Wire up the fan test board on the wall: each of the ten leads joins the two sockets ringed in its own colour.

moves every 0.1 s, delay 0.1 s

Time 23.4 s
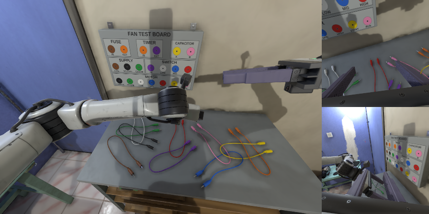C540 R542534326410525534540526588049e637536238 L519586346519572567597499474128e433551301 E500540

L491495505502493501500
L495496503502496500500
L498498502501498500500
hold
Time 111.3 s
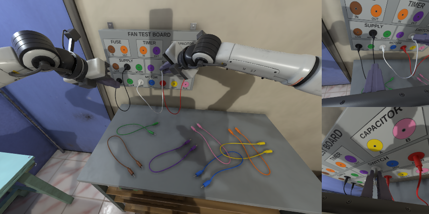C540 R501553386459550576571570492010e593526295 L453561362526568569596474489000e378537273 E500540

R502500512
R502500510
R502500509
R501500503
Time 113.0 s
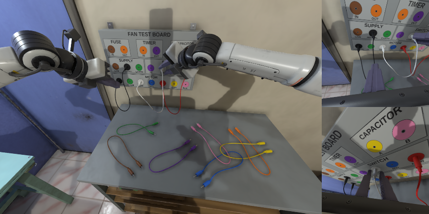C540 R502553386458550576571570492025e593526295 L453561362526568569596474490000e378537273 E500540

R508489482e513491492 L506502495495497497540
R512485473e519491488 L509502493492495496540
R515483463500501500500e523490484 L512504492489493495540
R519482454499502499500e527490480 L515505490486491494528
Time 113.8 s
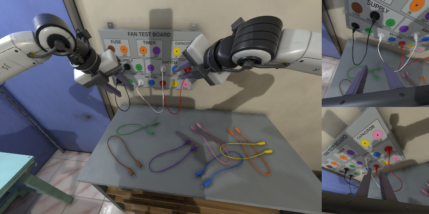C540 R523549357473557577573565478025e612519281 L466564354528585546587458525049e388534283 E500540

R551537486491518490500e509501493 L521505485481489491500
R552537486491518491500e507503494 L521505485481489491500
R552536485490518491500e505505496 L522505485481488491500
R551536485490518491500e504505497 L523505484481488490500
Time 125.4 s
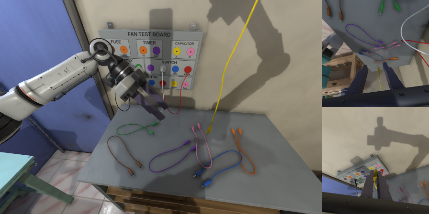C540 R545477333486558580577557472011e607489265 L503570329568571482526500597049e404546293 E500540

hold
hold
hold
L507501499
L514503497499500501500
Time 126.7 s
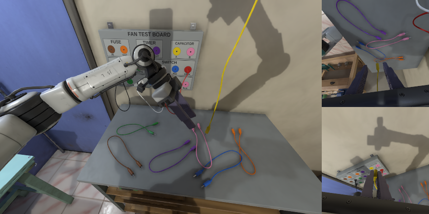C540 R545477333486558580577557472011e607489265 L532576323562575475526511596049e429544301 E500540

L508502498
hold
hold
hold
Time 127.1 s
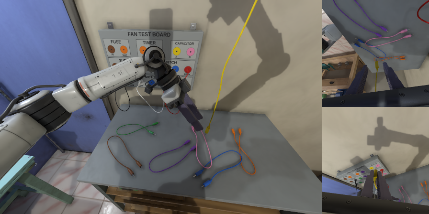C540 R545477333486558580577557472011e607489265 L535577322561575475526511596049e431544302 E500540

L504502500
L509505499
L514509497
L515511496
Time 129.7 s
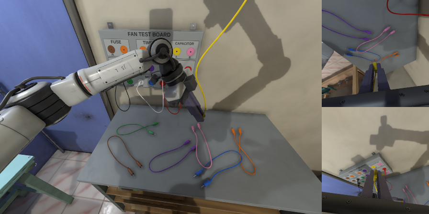C540 R542484337479556580574563476011e611495266 L535573330556582493546475585010e432537302 E500540

R492522511502496507500 L482479526528515504500
R492525512502496508500 L482483527529515505500
R490527513502496508500 L481486528529515506500
R489527513502496508500 L480488529529513507500
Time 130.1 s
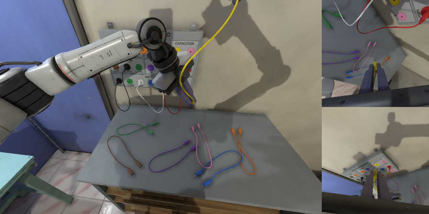C540 R538495342468550580567572482011e617505268 L527565341551584518566448554010e426530301 E500540

R489527513501495508500 L480490530529512508500
R490527513502495508500 L479493530529512510500
R491527513502496509500 L478496530529511512500
R491525512502496508500e509518496 L478500530529509513500
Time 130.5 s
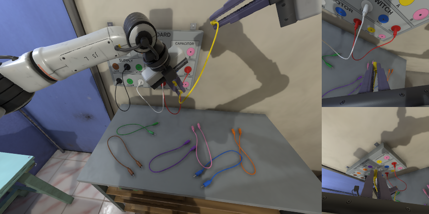C540 R533507348457543579558580488011e622515267 L517561355544577546581444515010e418527299 E500540

R491523511501496507500 L479505531527507512500
R492521510501497506500 L488513534521505510500
R494518509501498505500 L498520536514503507500
R496515507501498505500 L506521530507501504500
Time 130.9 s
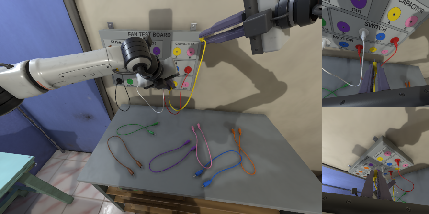C540 R530516352450538578552585492011e624520267 L512565368538566565589456493010e415528298 E500540

R496512506501498504500 L508518523503500501500
R497508504501498502500 L508514517
R498506503501499502500 L506510513
L504506507
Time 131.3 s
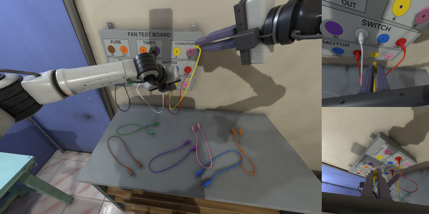C540 R528521355445533577547588495011e625525266 L515573378537564567590458490010e422534300 E500540

hold
hold
hold
hold
L501499504500501500500
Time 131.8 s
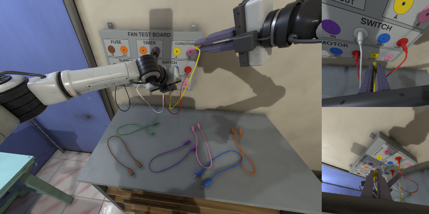C540 R528521355445533577547588495011e625525266 L515574378537564567590458490010e422534301 E500540

L501498508
L501499509
L502499508
L501500508
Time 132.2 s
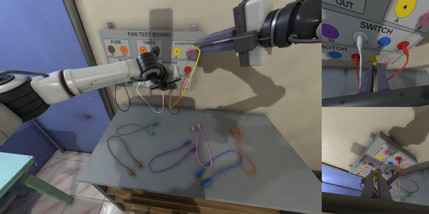C540 R528521355445533577547588495011e625525266 L516573382538564567590458490010e424534301 E500540

L501500509
L501500510501500500500
L501499511
L501499512502499500500
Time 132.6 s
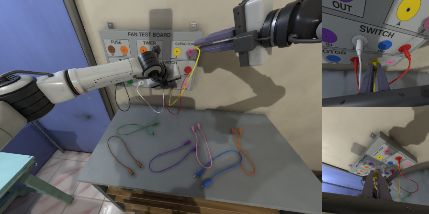C540 R528520355445533577547588495011e625525267 L516574385538565566590458489010e427535302 E500540

L501499514
L501499511
L500499509
L500499504502500499500
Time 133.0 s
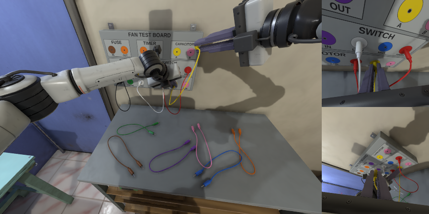C540 R528520355445533577547588495011e625525267 L517574386537565566590459490010e428535302 E500540

L499499499501500499500
L499499497
hold
hold
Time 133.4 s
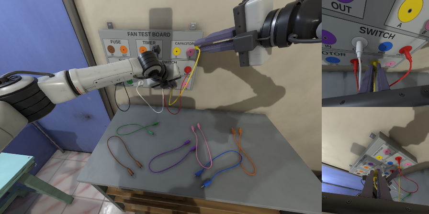C540 R528521355445533577547588495011e625525266 L516574385538564567590458489010e426535301 E500540

L500499498500500500515
hold
hold
hold
L499499498
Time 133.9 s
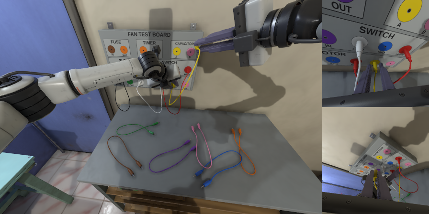C540 R528521355445533577547588495011e625525266 L516573385538564567590458489025e426535301 E500540

L497496495e495494499
R499500501500500499500 L494491490e491490498
R497502504499500496500 L491485482
R494504509499500492500e490490512 L488482475
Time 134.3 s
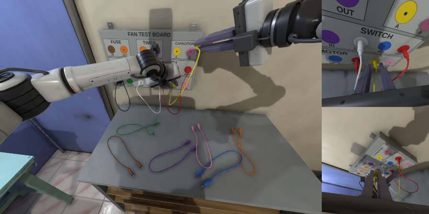C540 R528520355446534577548588495011e624524268 L514570382538564567590458489025e422531300 E500540

R490507516499500487500 L485477467
R487511523498500483500 L482474461499500498475
R483516531498501485500 L480472463498500492500
R482517534499501489500 L478472468498501486500
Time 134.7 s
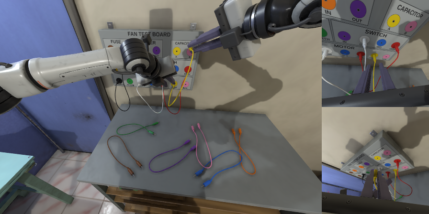C540 R523524363454546575565576493011e613518279 L507559366540563567589455490025e408527295 E500540

R485517530500500494500 L480477478497501483500
R489513524 L485482488497500482500
R493511519 L490487495498500486500
R494509514 L493491497499501490500
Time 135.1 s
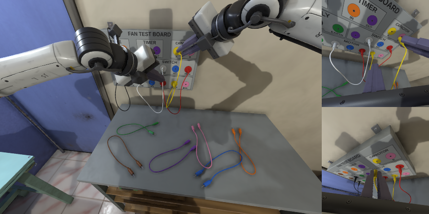C540 R517531376458550575571570493011e605519286 L500550358554553565575434491000e394532287 E500540

R497504508 L496495499
hold
hold
hold
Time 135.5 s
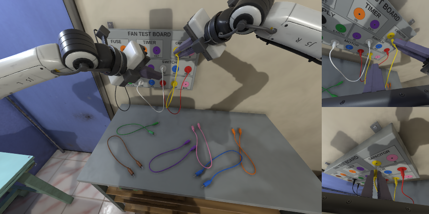C540 R516533379458550575570571493011e604520287 L498548358558550565570430491000e392533286 E500540

hold
hold
R500500500
hold
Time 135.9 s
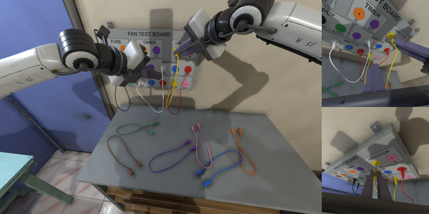C540 R516533379458550575570571493011e604520287 L498548358558550565571430491000e392533286 E500540

hold
hold
hold
R500500503
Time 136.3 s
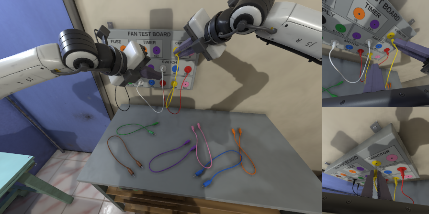C540 R516533379458550575570571493011e604520287 L498548358558550565571430491000e392533286 E500540

R501500507e498497501
R501500508501500500500
R501500508
R501501508
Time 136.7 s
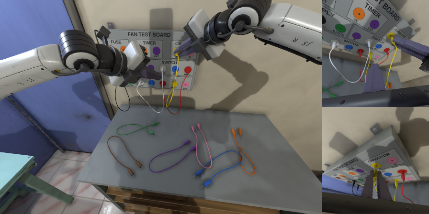C540 R516533382458549576570571493011e603520288 L498548358558550565571430491000e392533286 E500540

R501500509
R501500510500501500500
R502500511501501500500
R502500511
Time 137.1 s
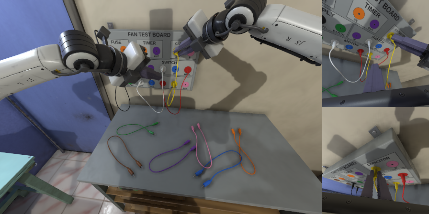C540 R516533385458550576571571493011e601520290 L498548358558550565571430491000e392533286 E500540

R502500512
R502500510
R502500509502502500500
R501500504502502500500
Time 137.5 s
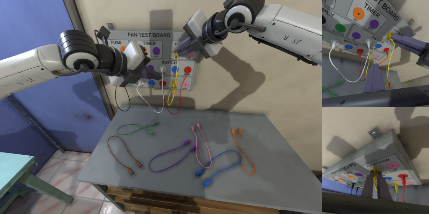C540 R516533386457550575571570493011e601521290 L498548358558550565571430491000e392533287 E500540

R500500499501501500500
R500500497
hold
hold
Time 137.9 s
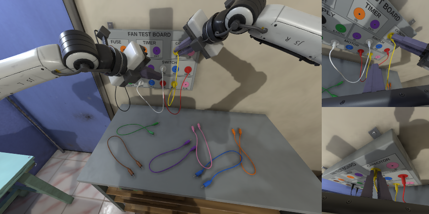C540 R517533385458549576570571493011e602520289 L498548358558550564571430491000e392533286 E500540

R500500498499499500515
hold
R500500498500500500500
hold
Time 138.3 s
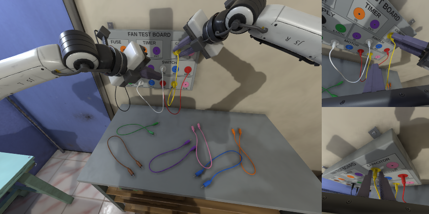C540 R516533385458550576570571493026e602521289 L498548358558550565571430491000e392533286 E500540

R500499499 L500500500499499499540
R503497494 L500500498497499498540
R506493487 L500499496495498498540
R510488479 L500498494491497497540
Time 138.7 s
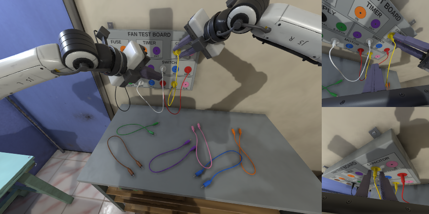C540 R518532382458549576571571493026e604520288 L498548357558551563569428495021e392533286 E500540

R512484471 L500497492487496495528
R515483461e522490478 L500497490483494494500
R517487455499500498503 L500497487480493493500e504490502
R519509459499499494500 L500499485478492492500
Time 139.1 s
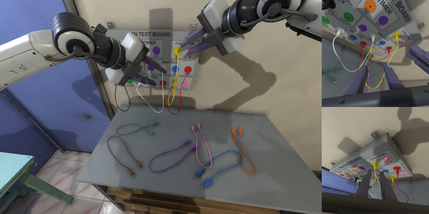C540 R524525366458550576571570493026e613517279 L498547352558561554561424519049e393530287 E500540

R520533468499498489500 L501502483476491492500
R519550481498498486500 L502505482475491492500
R517557490498498485500 L502506481476492493500
R516559493498498485500 L502509480476493493500
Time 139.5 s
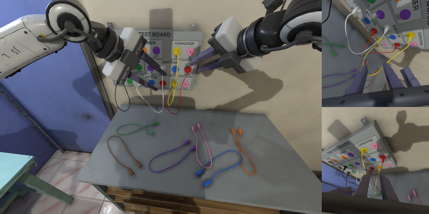C540 R533544356467558575583555494029e620522273 L499549344560570538547431554049e395529288 E500540

R516559493498499485500e506513497 L502512479475493494500
R517558493499499485500e502510499 L503515477475493495500
R516558493499498485500 L503516476475494495500
R516558493498498485500 L503519476475495496500
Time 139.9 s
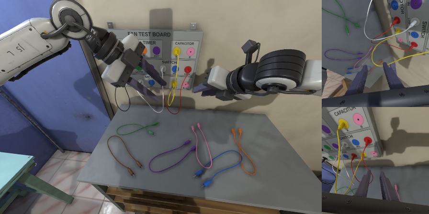C540 R540570353479565573594535496029e622528272 L500555334564575516535453581049e396531289 E500540

R517557493498498485500 L502521476476495496500
R517556494499499485500e497514506 L502522476477496497500
R516555494499499486500e494514508 L502521478479497498500
R513548494499498488500e495513508 L502519481482498498500
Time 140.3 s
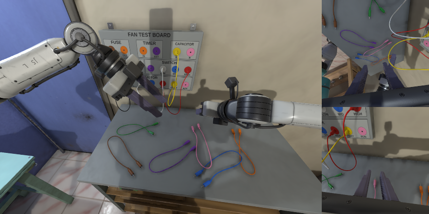C540 R547595351493570571599513498029e621536274 L501564324567574494527483595049e396538289 E500540

R512539495499499490500e496513505 L502517485486499499500
R509527496499500492500 L501512489490499499500
R505519497499500495500 L501507492493499499500
R502510499 L500504496
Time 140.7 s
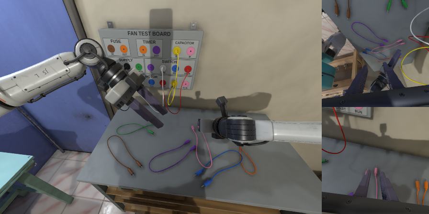C540 R551608349500571571600501499029e619539276 L502569319569570483525499597049e396541289 E500540

R501503500500500499500 L500501499499501500500
hold
L500500501500500500500
R500501501
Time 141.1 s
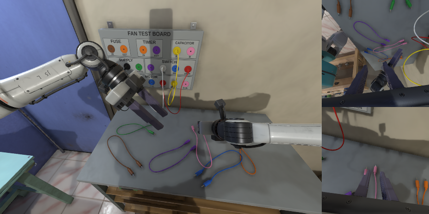C540 R551608349501571571600500499029e618540277 L502569318569570482526500597049e396542289 E500540

R500506505
R501514511
R502521517
R502524519
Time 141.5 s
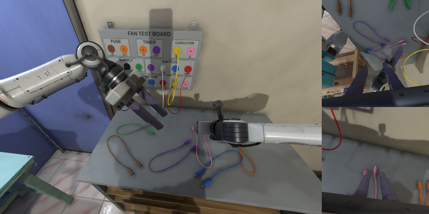C540 R552614353501571570600500499029e617542278 L502569318569570482526500597049e396542289 E500540

R501521517
R500515513e495504505
R500508506e497500503
hold
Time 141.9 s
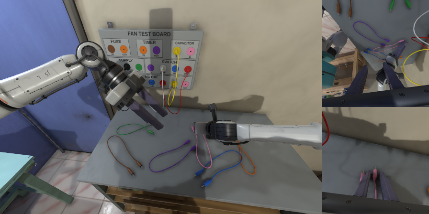C540 R552621359501571571600500499029e614545281 L502570319569570482526500597049e396542289 E500540

hold
R501502500500500500471 L500500500
hold
hold
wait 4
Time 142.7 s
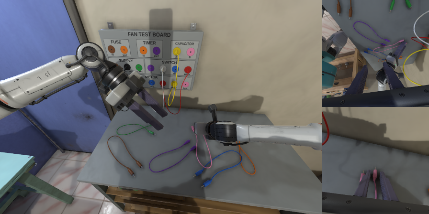C540 R552621359501570571600500499029e614546281 L502570318569570482526500597049e396542289 E500540

hold
hold
hold
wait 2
R502494499499500500500
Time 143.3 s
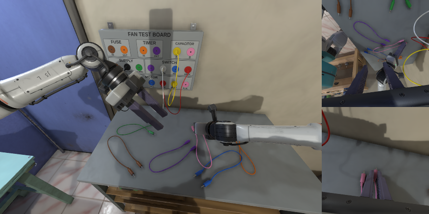C540 R552621359500570571600500499011e614546281 L502570318569570482526500597049e396542289 E500540

R502485498
R499472497500499502500
R498462493500499503500
R495454487499499506500e515477486
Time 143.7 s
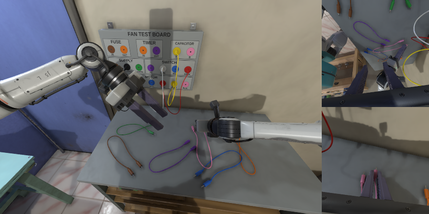C540 R552615358499571571600501500011e616543279 L502570318569570482526500597049e396542289 E500540

R492448483499498509500e516476481 Le500500500
R490446480499497510500e516479478
R489445478499496511500
R488445477499496512500
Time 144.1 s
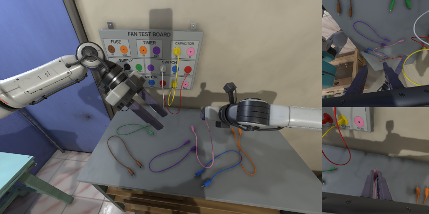C540 R549593351489571570599513503011e623533271 L502570318569570482526500597049e396542289 E500540

R489444478498497512500
R489444478498497511500
R489444478499496511500e508487480
R489444478499496512500e507486480
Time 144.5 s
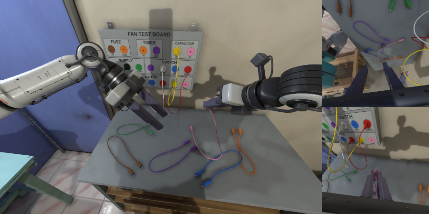C540 R544565339471569567594532508011e630526258 L502570318569570482526500597049e396542289 E500540

R489444478499497512500
R489445479499497511500
R490448480499497510500
R492454483499497509500
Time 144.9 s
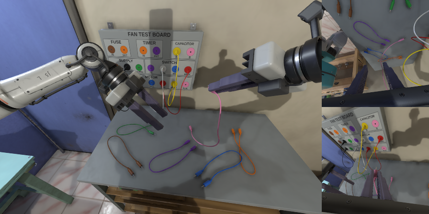C540 R539540330456563564587548512011e631522253 L502570318569570482526500597049e396542289 E500540

R494461487499498507500
R496469492500498505500
R497476496
R499480498500500501500
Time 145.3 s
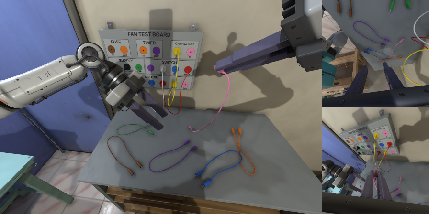C540 R537524324449559562582556515011e631519253 L502570318569570482526500597049e396542289 E500540

R499481499500500501500
R499482499
R499482499e496490502
R500482500e496489501
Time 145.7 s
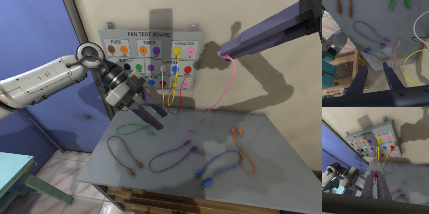C540 R536516324448559562581557515011e629515254 L502570318569570482526500597049e396542289 E500540

R500480500
R500474500
R500466500
R500457500
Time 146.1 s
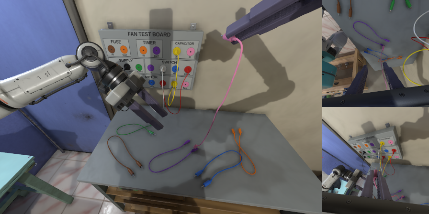C540 R536505324448559562581557515011e626509257 L502570318569570482526500597049e396542289 E500540

R500450500
R499452501
R500459501
R500469500e488482501
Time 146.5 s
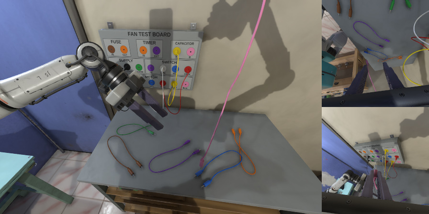C540 R536485324448559562581557515011e617498261 L502570318569570482526500597049e396542289 E500540

R500479500
R500490500
R500498501500500501500
hold
